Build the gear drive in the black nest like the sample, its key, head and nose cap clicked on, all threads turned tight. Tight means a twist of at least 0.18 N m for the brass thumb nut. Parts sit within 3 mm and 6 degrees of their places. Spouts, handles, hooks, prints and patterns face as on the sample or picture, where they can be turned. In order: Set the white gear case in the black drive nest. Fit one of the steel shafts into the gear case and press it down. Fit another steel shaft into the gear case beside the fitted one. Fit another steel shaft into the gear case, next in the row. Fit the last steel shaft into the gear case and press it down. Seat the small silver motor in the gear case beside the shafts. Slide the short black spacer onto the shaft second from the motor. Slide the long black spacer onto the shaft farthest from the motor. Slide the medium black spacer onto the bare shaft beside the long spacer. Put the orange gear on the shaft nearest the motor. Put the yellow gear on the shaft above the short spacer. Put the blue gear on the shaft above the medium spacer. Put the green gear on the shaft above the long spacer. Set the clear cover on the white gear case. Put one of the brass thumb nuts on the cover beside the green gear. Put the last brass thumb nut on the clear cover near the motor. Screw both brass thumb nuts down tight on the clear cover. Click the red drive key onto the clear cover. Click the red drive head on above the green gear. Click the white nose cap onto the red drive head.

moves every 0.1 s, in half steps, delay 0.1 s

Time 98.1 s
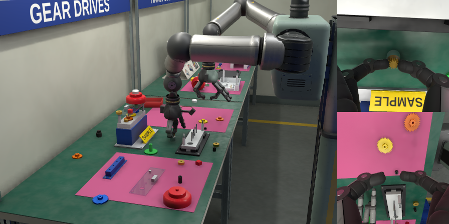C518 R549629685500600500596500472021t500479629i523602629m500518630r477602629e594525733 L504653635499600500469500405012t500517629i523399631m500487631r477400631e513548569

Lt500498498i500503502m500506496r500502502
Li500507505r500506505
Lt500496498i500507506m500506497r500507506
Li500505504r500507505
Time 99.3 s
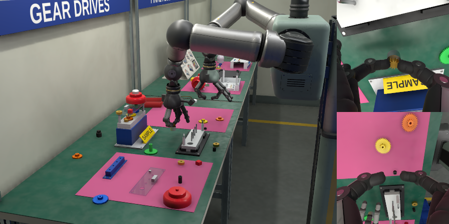C518 R549629685500600500596500472021t500479629i523602629m500518630r477603629e594525733 L506638633499600501441500419010t500516628i523415642m500489631r477420644e513536565

L518456469498534500500
L524464463498534500500
L528476457500536500500i500504502
L532490452500536500500e500478462
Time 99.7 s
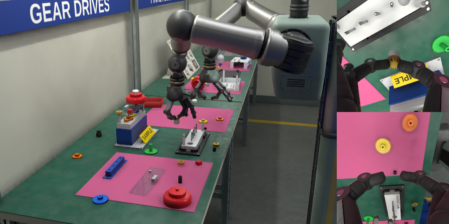C518 R549629685500600500596500472021t500479629i523602629m500518630r477603629e594525733 L510630625499600500421499438010t500516628i523419644m500489631r477422645e513529557

L532500450500534500500
L532506452500534498500
L532514454500534498500
R502498498 L530520454500536500500
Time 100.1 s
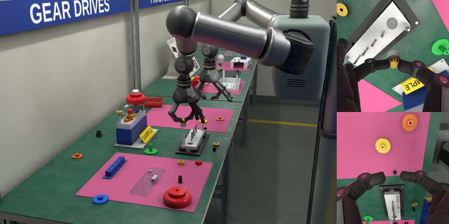C518 R549629685500600500596500472021t500479629i523602629m500518630r477603629e594525733 L517632615499600501408499461010t500516628i523422645m500489631r477422645e513526549

L526530461500534500500
L520538469500534500500
L515544479498536500500
L507542490500532500500e497518510
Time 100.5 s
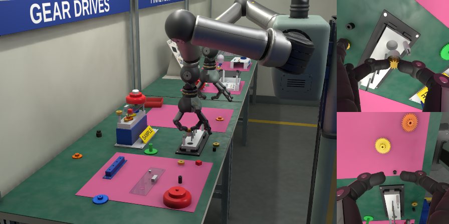C518 R549629685500600500596500472021t500479629i523602629m500518630r477603629e594525733 L521640608499600500401499488010t500516628i523422645m500489631r477422645e512530546

L504526494500518500500
L502508496
hold
L502498498
hold
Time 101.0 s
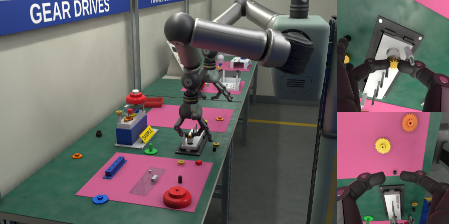C518 R549629685500600500596500472021t500479629i523602629m500518630r477603629e594525733 L522644608499600500400499496010t500516628i523422645m500489631r477422645e512531547

hold
L502504498
L504508498500502502500
L504508498
L504508496
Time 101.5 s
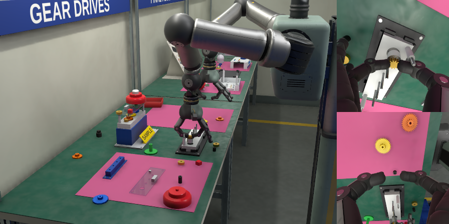C518 R549629685500600500596500472021t500479629i523602629m500518630r477603629e594525733 L522645608498600500400498497010t500516628i523422645m500488631r477422645e511532548

L502508496
L500508498
hold
hold
